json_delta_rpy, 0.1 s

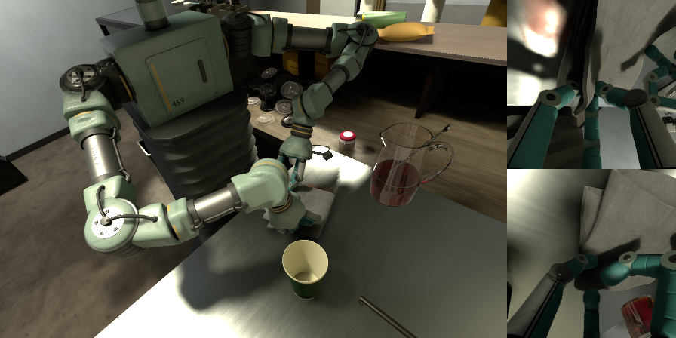R 466 36 936, -5 30 -95, -17 94 30, 10, tips 0 0 147, 17 10 109, -17 10 108. L 360 106 953, 18 -56 -81, 95 -12 29, 5, tips 0 11 148, 9 -5 148, -9 -5 148. Camera 769 -218 1519, -65 35 -68, 59 79 -15

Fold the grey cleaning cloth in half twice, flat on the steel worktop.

{"right": {"grip": 0.08}, "left": {"grip": 0.00, "thumb": {"thumb_x": 0.0, "thumb_y": 2.4, "thumb_z": 0.3}, "middle": {"middle_x": 2.3, "middle_y": 1.0, "middle_z": 0.6}}}
